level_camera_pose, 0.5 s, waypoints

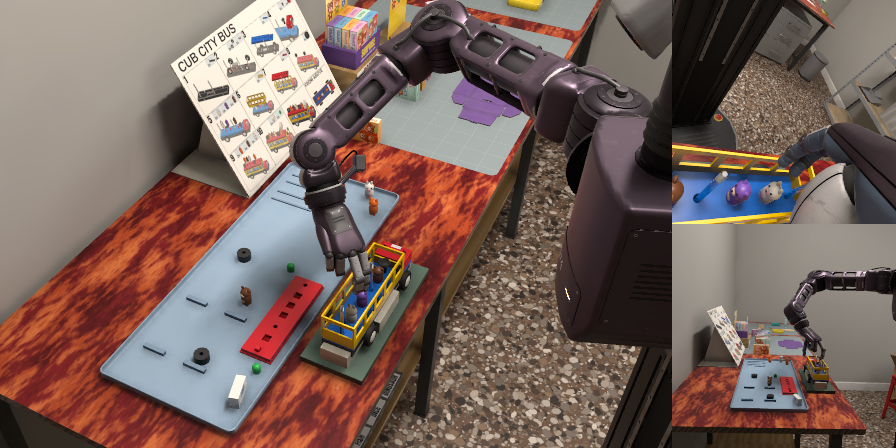R 24 862 873, 2 100 2, 44 1 -90, 65, tips 12 0 105, 20 78 106, 5 78 105, -8 34 55, -18 32 50. Base. Camera 987, 0 66 75, 100 0 0
R506715468502600502544501410065t500500500i500500500m500500500r500500500l500500500 B500500500

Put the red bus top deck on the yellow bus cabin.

R497717469502600500465501406065
